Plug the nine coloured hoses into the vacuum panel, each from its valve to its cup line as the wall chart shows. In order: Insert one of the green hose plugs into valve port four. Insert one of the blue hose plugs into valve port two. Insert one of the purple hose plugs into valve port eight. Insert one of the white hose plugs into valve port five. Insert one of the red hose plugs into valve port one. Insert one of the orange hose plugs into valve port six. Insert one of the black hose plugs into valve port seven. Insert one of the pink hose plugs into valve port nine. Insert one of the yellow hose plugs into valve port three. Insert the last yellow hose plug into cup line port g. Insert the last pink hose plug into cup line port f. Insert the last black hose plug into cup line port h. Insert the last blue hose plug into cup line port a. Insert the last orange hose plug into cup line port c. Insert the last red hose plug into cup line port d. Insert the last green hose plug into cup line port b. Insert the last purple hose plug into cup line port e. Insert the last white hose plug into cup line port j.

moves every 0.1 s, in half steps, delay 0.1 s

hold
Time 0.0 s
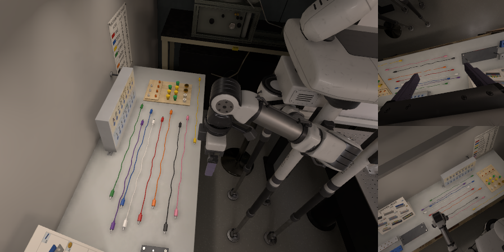C547 R525635346500600500490500401110e608613339

Re495510496
Re487524488
hold
hold
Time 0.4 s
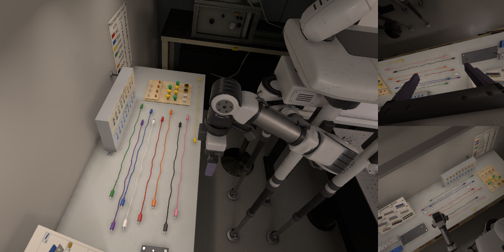C547 R525635346500600500490500401110e606616338

hold
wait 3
B496500500
B485500500
B469500499
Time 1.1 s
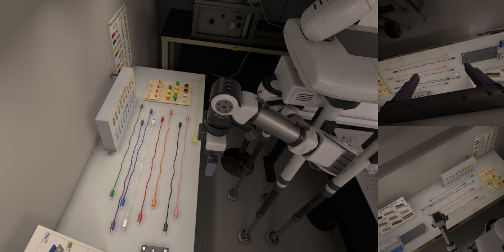C547 R525635346500600500490500401110e607616338

B457500499
B455500499
B464500500
B481500500
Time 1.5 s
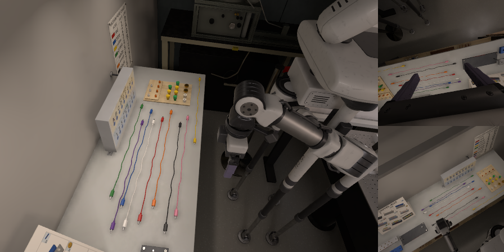C547 R543635345499600500490500401110e625616336

hold
hold
hold
hold
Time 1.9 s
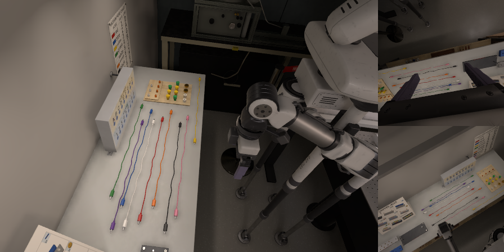C547 R544635344500600500489500401110e626616336

hold
hold
hold
hold
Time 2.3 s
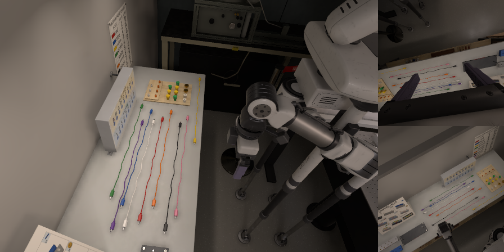C547 R545635344500600500489500401110e626616336

R488502523e495480507
R475504550e484474508
R461506575499494497500e460476507
R453510589500486496500e435490501
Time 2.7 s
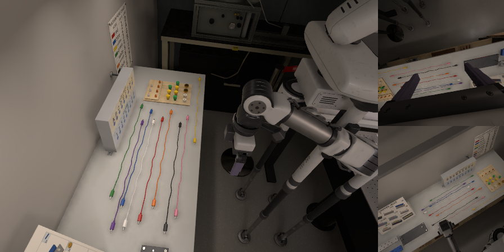C547 R543636349500600500490500401110e625613337

R448512595501476492500e415494502
R449512598502468490500e407496505
R450510594501464487500e405496511
R454508591501464487500e406496518
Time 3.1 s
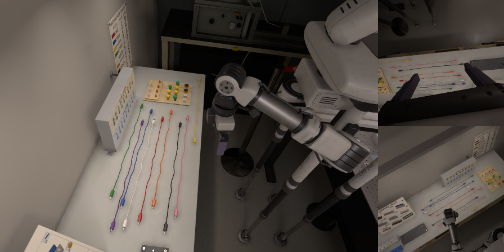C547 R533638368505600500505500400110e609611338

R456510586503464488500e414498521
R458510582505464489500e423494525
R459508578505462489500
R460508577505462489500e434494529
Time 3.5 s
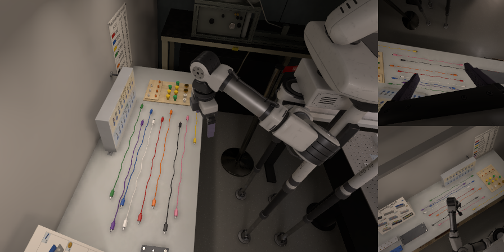C547 R523640386514599504531500405110e590609342

R461508573506464490500e439500527
R462510571508464490500
R463514569508462490500
R466518568508462490500
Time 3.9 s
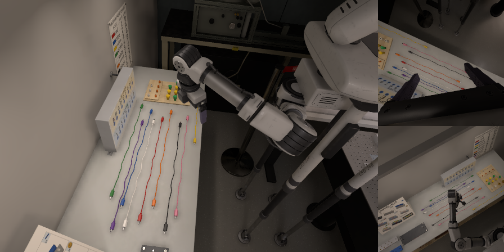C547 R515642402520597513555500417110e578608348

R467522564508464490500e455524516
R468528562509464493500e457536510
R467534560511464494500e467530508
R469536559511464494500
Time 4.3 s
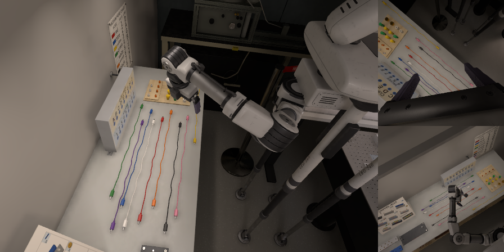C547 R508646416522595524575499434110e568612352

R472540558511462494500e477528504
R473542556511462494500e475548498
R472544553512464496500e477550497
R471544555512464496500e483536499
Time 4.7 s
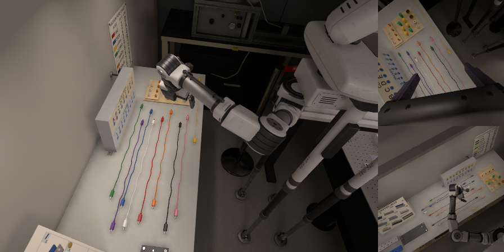C547 R501655429518591538591499460110e561621353

R473544556512464496500e489524500
R472544558513462499500
R470546557513462499500
R470546557513464501500
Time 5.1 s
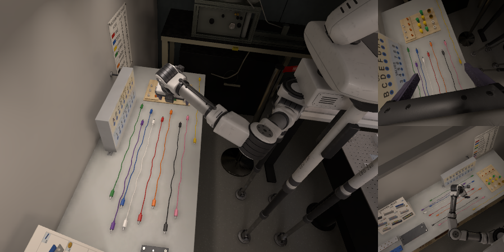C547 R496664440509587548598499482110e559625353

R471546560513464501500
R470548561514462502500e491504507
R468550562514462503500e488490514
R468550562511464505500e483486519
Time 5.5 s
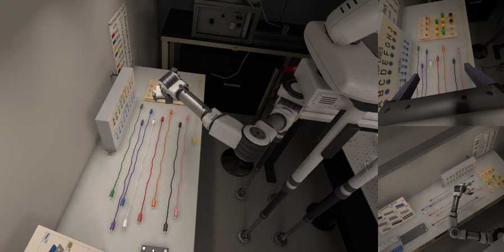C547 R490673452496582557600499509110e557628355

R466552566511464505500e475486529
R466554568513464505500e472482536
R468548562511468505500
R475544557508474506500e471446560
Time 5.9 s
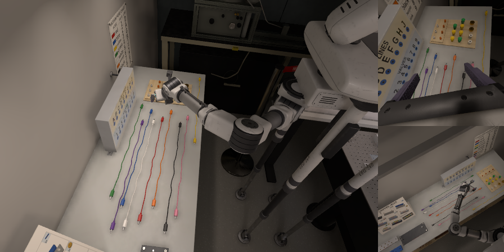C547 R483684466478577560594500534110e552625361

R477540551507478505500e476390596
R470546557507478505500e473366645
R456550566507478505500e465402665
R451554573504482506500
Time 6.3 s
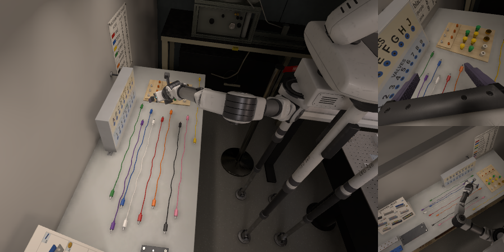C547 R477696480465572560586498551110e543604388

R455556572
R465548564498496504500
R473538550
R483522532
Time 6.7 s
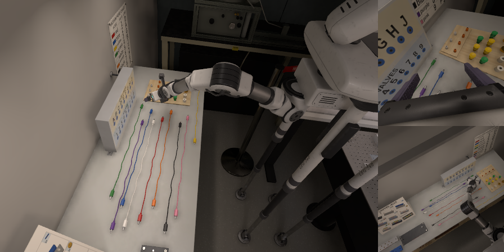C547 R469706493461571559582499557110e537606405

hold
hold
R500500500
hold
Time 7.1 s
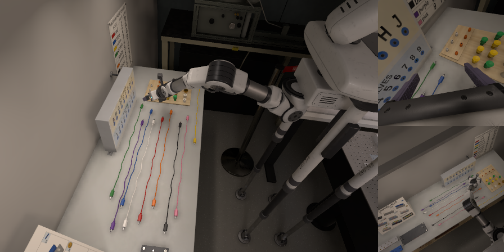C547 R467708497460571558582500557110e535608410

hold
hold
R498496499
hold
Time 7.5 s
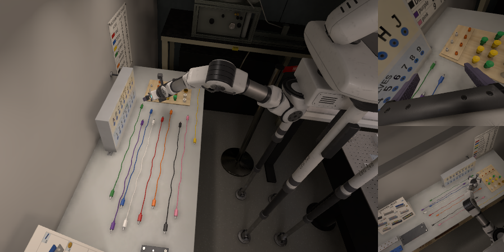C547 R467709497460571558582500557110e535608411

R500498500499504502500
R501500503498508506500
R500500504496510509500
R501498507495514513500
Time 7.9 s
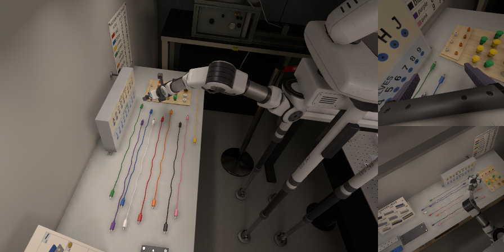C547 R467708497460570559584502555110e535608410

R501498507493520517500
R501496509492524520500
R502496512490526524500
R503496514489530528500
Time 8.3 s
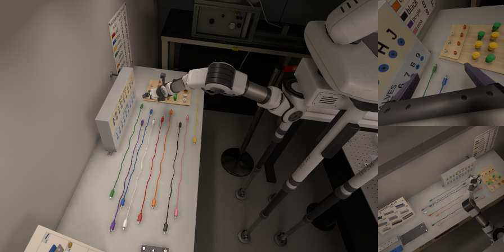C547 R467708499460569561589514543110e535609409

R505496515488534530500
R504494517486538533500
R506494518487542538500
R509490521485546541500e497510490
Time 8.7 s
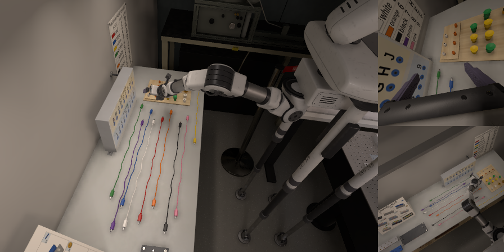C547 R468707502460565564591537519110e534611409

R511492520484548545500e496510494
R514490523484550550500e497512492
R516490524485552552500e496516490
R518490525484556554500e496516488
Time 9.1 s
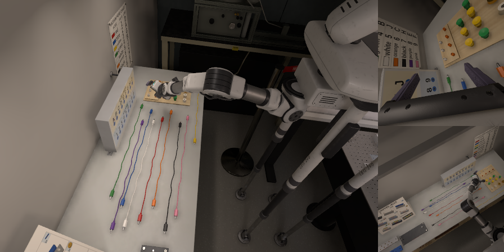C547 R470705506463560571575565484110e533613407

R521490524483558558500
R523492522483558562500
R527490524484560565500e496516488
R530492521483562567500e496516490
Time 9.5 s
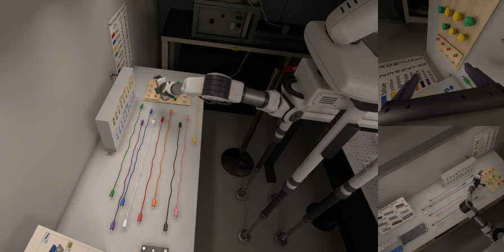C547 R474702511469555578529583453110e532617404

R531492519483562569500e496516488
R533494516484562571500e496518488
R533498514486564572500e498516488
R533500509487564575500e496522488
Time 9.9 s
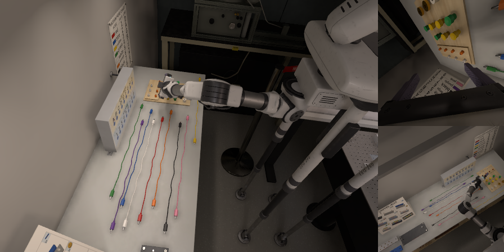C547 R481701515479551583463575445110e532620402

R532502507486564576500e497522486
R531506504486564576500e498522484
R528508501485564578500
R524512495487564579500
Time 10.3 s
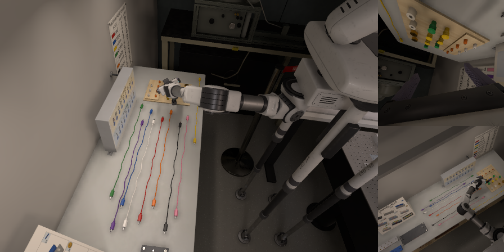C547 R487701517490551585411534469110e531625399

R521512491487562579500e500520485
R515516489488560577500e499526482
R510516487486560576500e499522487
R504518484486558576500e499518487
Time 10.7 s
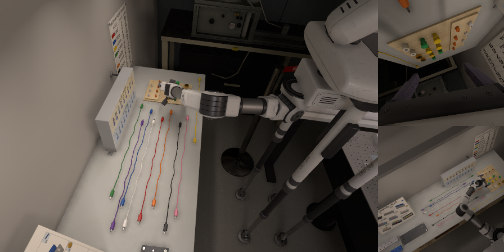C547 R492704515498556583406471518110e531630395

R499518482486556576500e500516489
R492518482485556574500e501518487
R487516479484554571500e501520487
R481516477485550569500e501518487
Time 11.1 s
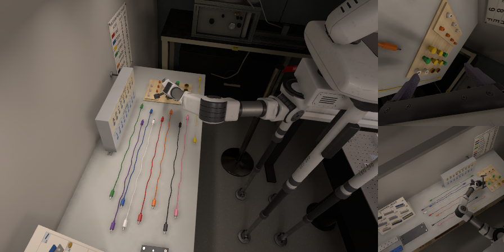C547 R491708511498564577449433554110e531634393

R479514478483548569500e501516487
R473512480482546566500e503514488
R469508481483542562500e502514490
R468508478483540558500e502514490
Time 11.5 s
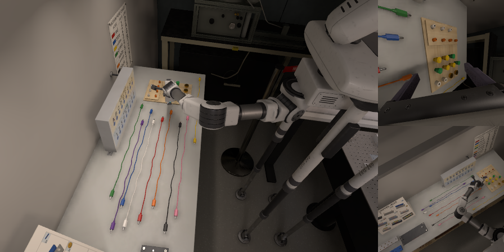C547 R487710508491570571499428570110e531636391

R467502480482536555500e501514492
R465502481481534553500e501512492
R466500484481530551500e501512492
R466498482483528547500e504508491
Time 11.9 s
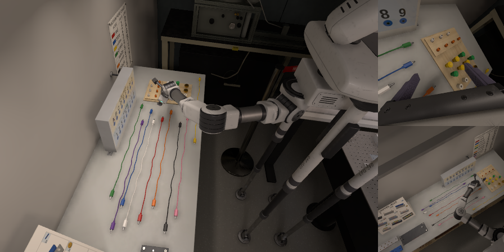C547 R480711503481573566545447572110e532640389

R468496483483524541500e501508492
R469492485485522537500e504508491
R472490489486520533500e500508494
R477496488488516530500e503508493
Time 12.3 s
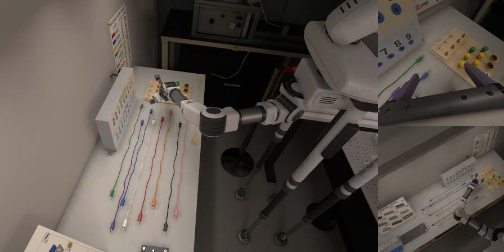C547 R473710500470573562571474566110e532641387

R478492491489512526500e500504496
R483496493490510520500e502506496
R485494494491508516500e502500496
R491498496495506511500e502504496
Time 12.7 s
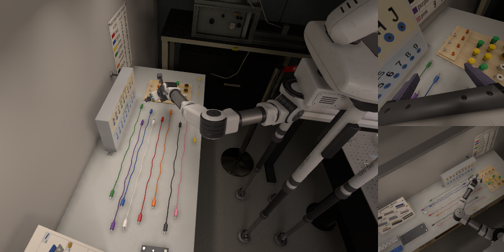C547 R468709498462571559581495559110e532643386

R494496498497504507500e502500496
hold
hold
hold
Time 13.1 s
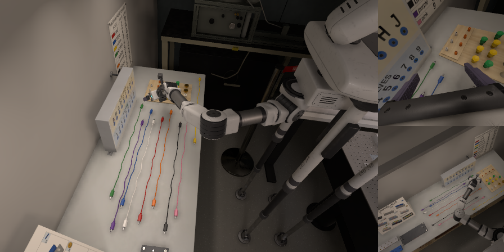C547 R467708497460571558582500557110e532643386

R492502503500502500460
R484502507500504500460
R479506509500504500460
R477510510500506500500
R471514512500510500460
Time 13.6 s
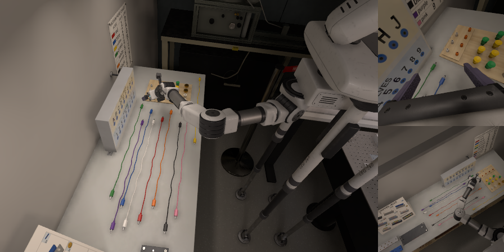C547 R465709498461571559583500555100e532644388

R469518513500516500460
R468522515500518500460
R466524514500520500473
R466526514500522500500
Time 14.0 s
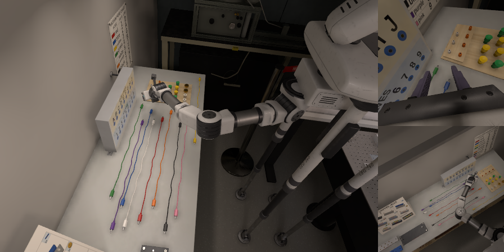C547 R458712501467571562588500547043e530652393

R466532514500524500500
R463540515500524500500
R465548516500524500500
R476548512499518502500
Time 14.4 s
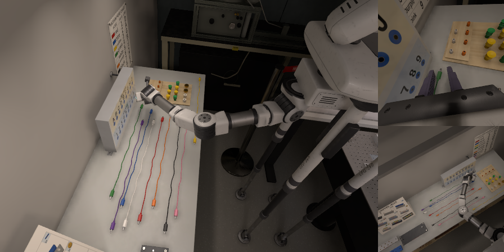C547 R451719504478571567595499531030e529664403

R489540506
R496524500499502502500
hold
hold
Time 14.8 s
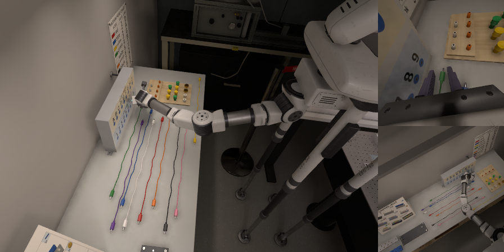C547 R448727506484571569597500523030e529670412

R500500500500500500500
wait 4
R498502499
hold
R499502502
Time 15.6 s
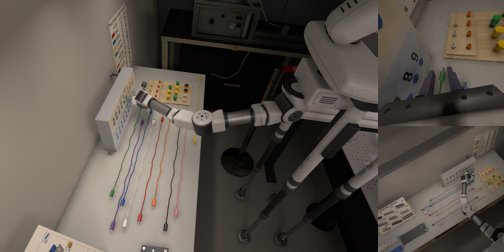C547 R448727506484571569597500523030e529670412

hold
R500500500
hold
R498506499
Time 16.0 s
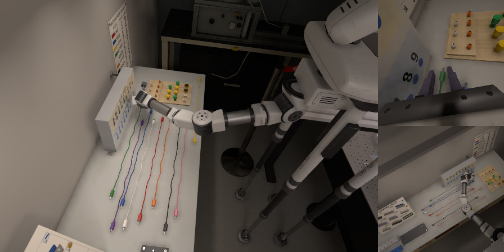C547 R448728506484571569597500523030e529670413

R496518498500498500500
R498528499500496500500
R498536499
R500532500
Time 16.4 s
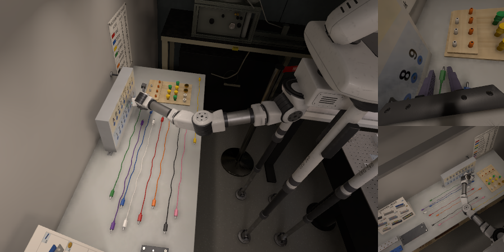C547 R447731506483571568597500524030e529672413

R500524500
R500512500
hold
hold
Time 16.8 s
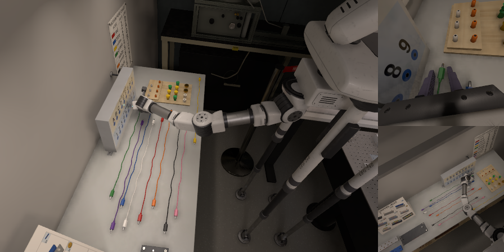C547 R447736505483571568597500525030e530675415

R500500500500500500470
hold
hold
hold
hold
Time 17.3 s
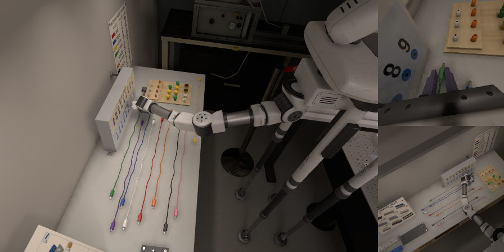C547 R447736505482571568597500525015e530675415

hold
hold
hold
R500480494500496500500
R500460485500490500500
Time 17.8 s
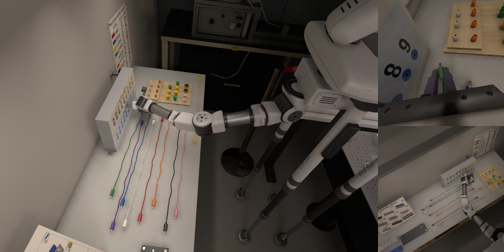C547 R447736505482571568597500525014e530675415

R500450470500480500500
R502456458500470500500
R503466450500464500500
R503476450500464500500
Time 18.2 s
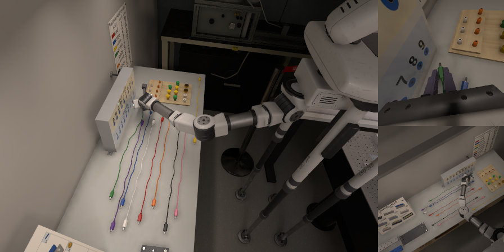C547 R447726497469571563590500544014e530664399

R505484450501464498500
R505488452501462498500
R502490453500462500500
R502492453498462499500
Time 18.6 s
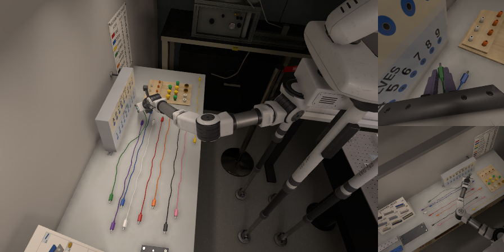C547 R448723488455571554577500563014e530654392

R503494456499462497500
R503492456501460498500
R501492455500460500500
R501492455500462500500e511508479
